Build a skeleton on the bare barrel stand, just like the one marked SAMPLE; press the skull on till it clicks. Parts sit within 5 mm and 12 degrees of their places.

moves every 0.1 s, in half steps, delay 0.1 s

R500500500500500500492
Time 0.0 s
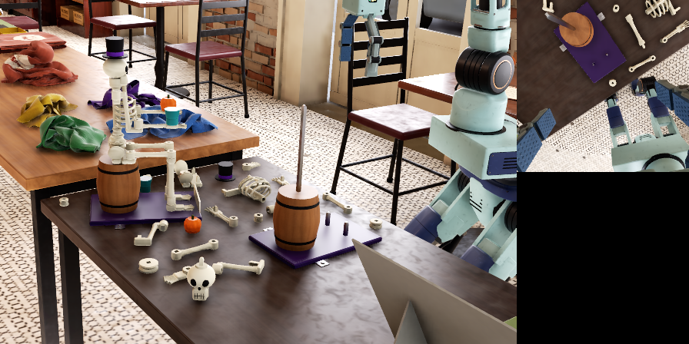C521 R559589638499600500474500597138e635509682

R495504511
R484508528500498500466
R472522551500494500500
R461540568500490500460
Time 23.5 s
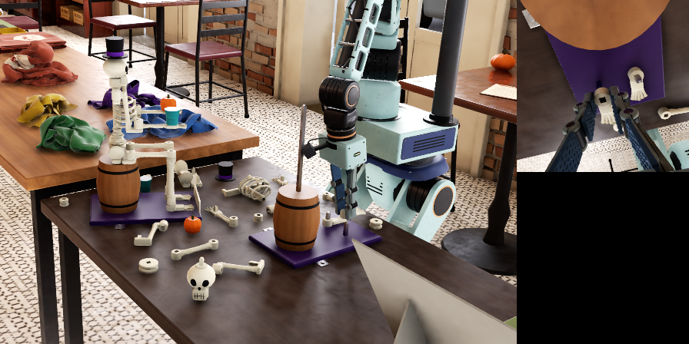C521 R559669629514598510442500582022e572523659

hold
hold
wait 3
R500502500
R500506500
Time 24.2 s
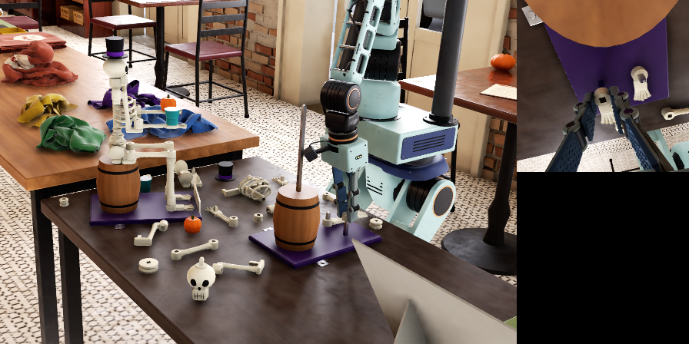C521 R559670628515598510442501582022e572524658

R500506500
R500506500
R500506500
R500508500
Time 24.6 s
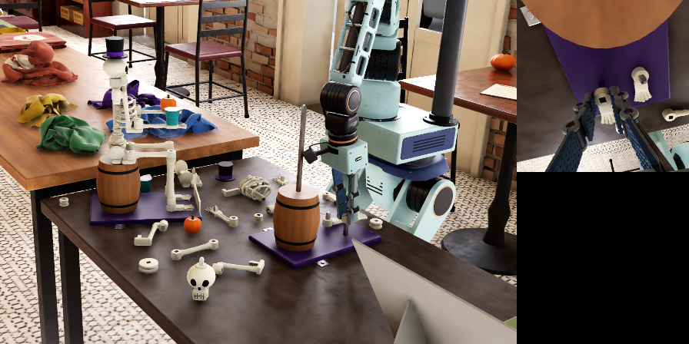C521 R559671628515598510442501582022e571525657

R500508500
R500508500
R500510500
R500510500
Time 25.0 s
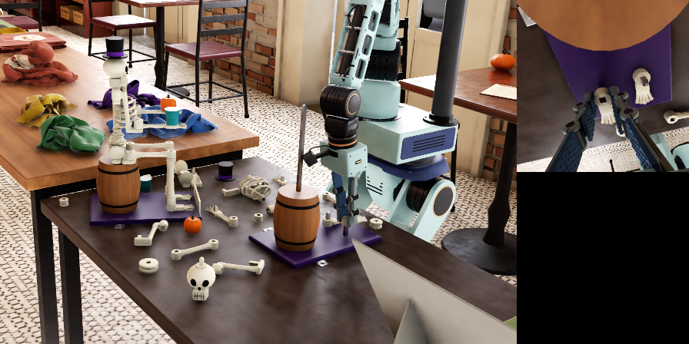C521 R560673628515598510442501582022e571526655

R498510499
R498510499
R500510500
R500510500
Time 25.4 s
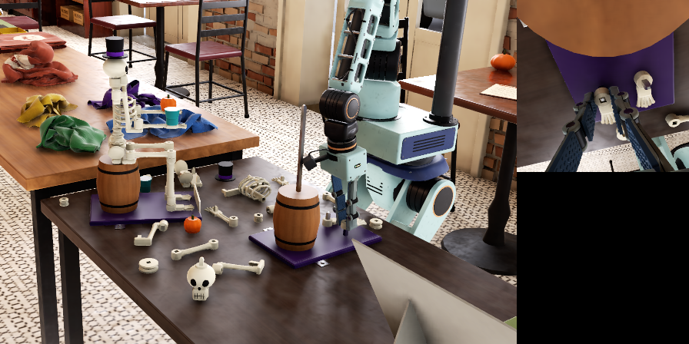C521 R559675628515598510442501582022e570527654

R500510500
R500510500
R500510500
R500510500
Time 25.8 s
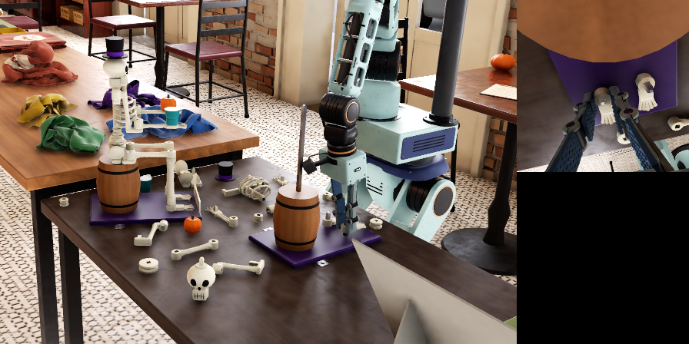C521 R559677628515598510442501582022e569529652

R500510500
R500510500
R500508500
hold
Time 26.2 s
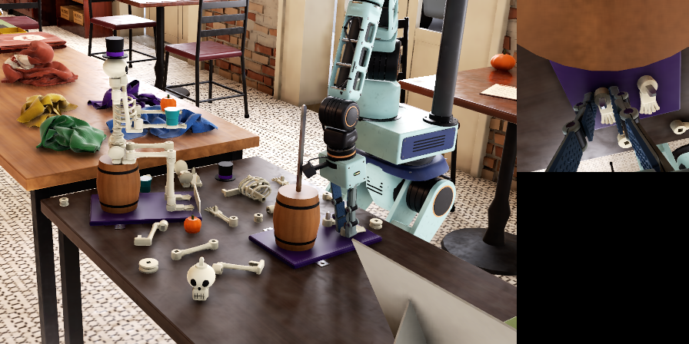C521 R559680628515598510442501582022e568530651

R500500500
hold
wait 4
R498500499500498500510
hold
